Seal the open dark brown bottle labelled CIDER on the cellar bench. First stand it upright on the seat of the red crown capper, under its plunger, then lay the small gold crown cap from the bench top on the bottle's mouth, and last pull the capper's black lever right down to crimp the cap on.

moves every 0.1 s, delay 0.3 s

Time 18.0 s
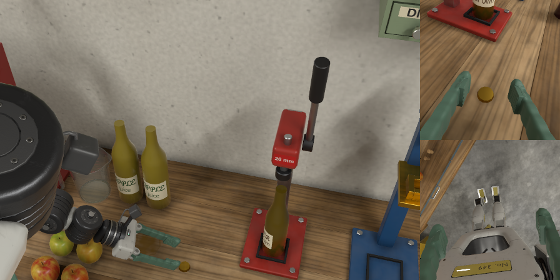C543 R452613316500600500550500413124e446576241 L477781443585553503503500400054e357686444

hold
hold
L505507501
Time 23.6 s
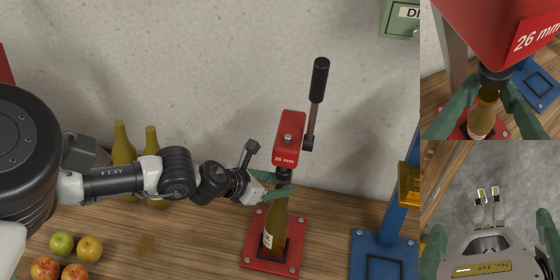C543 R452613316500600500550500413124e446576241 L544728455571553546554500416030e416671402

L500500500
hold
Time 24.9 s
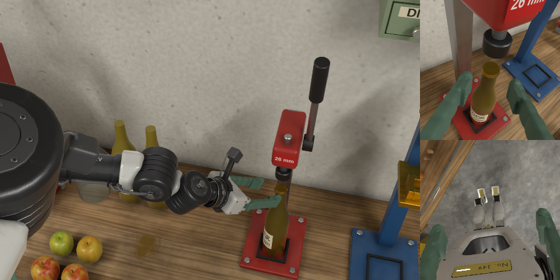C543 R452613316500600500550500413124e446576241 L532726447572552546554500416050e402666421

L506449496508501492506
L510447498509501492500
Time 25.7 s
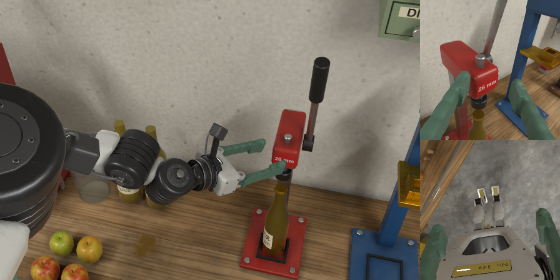C543 R452613316500600500550500413124e446576241 L534684442581523554553509416061e397650425

L509447498509501492504
L509447498509501491500
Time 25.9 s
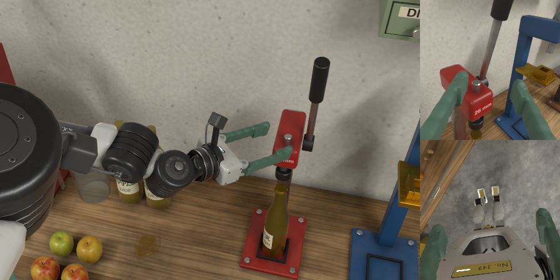C543 R452613315500600500550500413124e446576241 L536673441583514554553512416061e397645424

L508452497509501492500
L505461498507500494500
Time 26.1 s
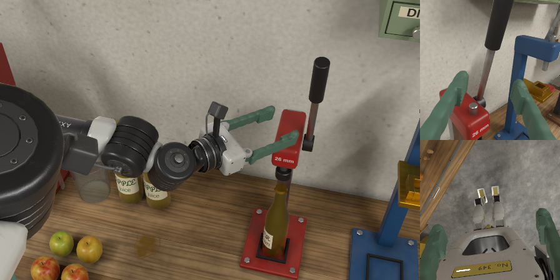C543 R452613316500600500550500413124e446576241 L538661441584506555554514417065e398641422

L503473498505500495500
L502488499
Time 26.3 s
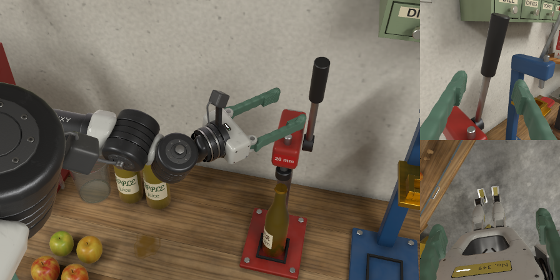C543 R452613316500600500550500413124e446576241 L539650441584497554554516417065e398638421

L501497500
hold
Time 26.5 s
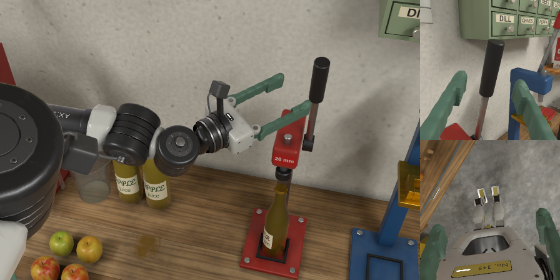C543 R452613315500600500550500413124e446576241 L540644440584492554555517418065e399636419

hold
L510499506500500500496
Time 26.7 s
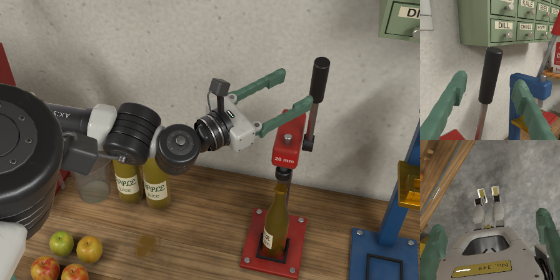C543 R452613316500600500550500413124e446576241 L540643440584491554555517418065e399636419

L520498512500500500489
L527498516
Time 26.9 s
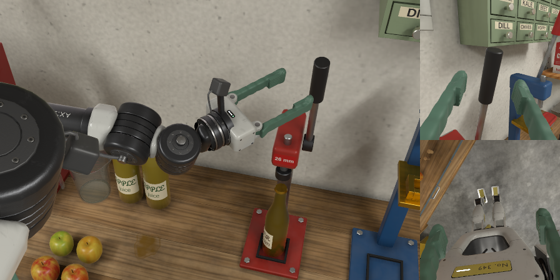C543 R452613316500600500550500413124e446576241 L540643440584491554555517418065e399636419

L529499518500500500485
L526498516
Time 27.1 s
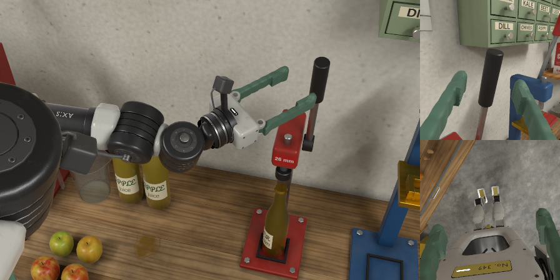C543 R452613316500600500550500413124e446576241 L543643442584491554555517418065e400636418

L520499513
L510498507
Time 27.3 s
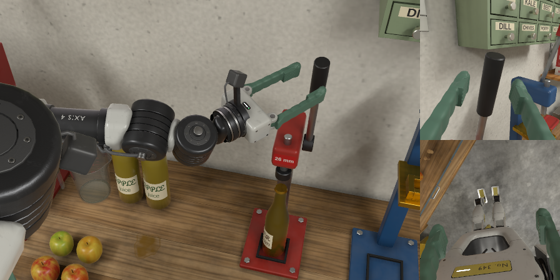C543 R452613316500600500550500413124e446576241 L551642447584491554555517418050e407640411

hold
hold
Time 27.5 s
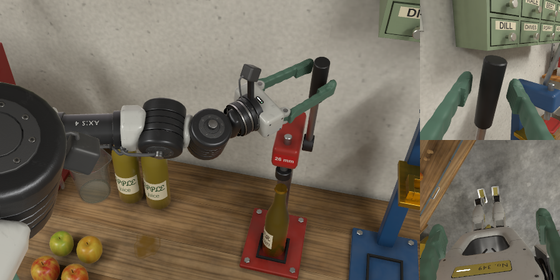C543 R453613316500600500550500413124e446576241 L555642450584491554555517418050e412643406

L500501501500500500471
hold
